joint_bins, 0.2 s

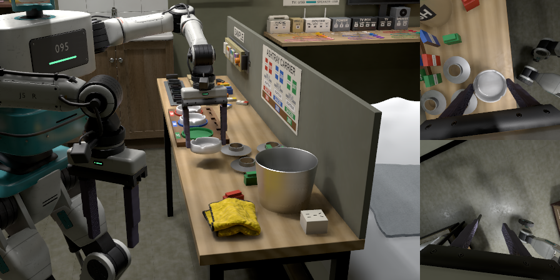R joints 104 47 -108 74 101 -85 -70, 549 -347 128, 0 0 -100, -100 -9 0, 70. L joints 103 60 -112 115 -89 73 0, 427 262 69, 6 -6 -100, -80 -60 -2, 95. Torso joints 314. Base. Camera 1042 -943 606, -42 83 -36, 90 45 0

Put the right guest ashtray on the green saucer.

128 128 128 128 128 128 128 139 132 166 126 149 118 132 132 170 128 128 128 128
